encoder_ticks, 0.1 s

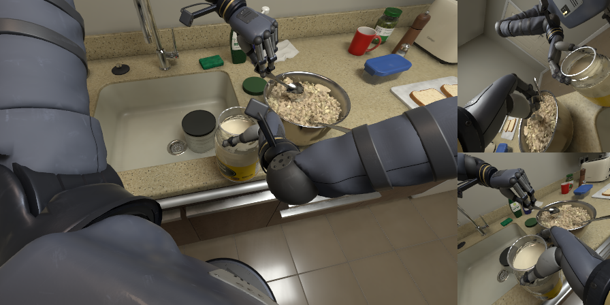R joints 120 -4 -119 125 27 -63 -172, 391 189 1074, 9 78 -62, 99 -10 2, 88, tips 13 -6 125, 20 94 126, 5 99 125, -12 102 123, -27 92 108. L joints -52 137 33 77 8 77 59, 534 215 1137, 9 -45 -89, 37 84 -39, 0, tips 14 -39 124, 25 -51 125, 7 -51 125, -10 -43 56, -22 -42 51. Torso joints 726. Camera 113 40 1426, 48 32 -82, 55 -83 0
3414,1997,696,3472,2352,1336,88,88,13,-6,125,20,94,126,5,99,125,-12,102,123,-27,92,108,1455,3604,2422,2929,2139,2926,2720,0,14,-39,124,25,-51,125,7,-51,125,-10,-43,56,-22,-42,51,726

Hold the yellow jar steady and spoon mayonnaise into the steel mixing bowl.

3411,1993,696,3467,2352,1336,88,73,16,35,126,20,73,126,5,83,125,-12,100,123,-27,91,109,1456,3602,2421,2929,2138,2927,2719,0,19,-73,106,19,-35,117,4,-31,112,-11,-42,56,-21,-42,51,726
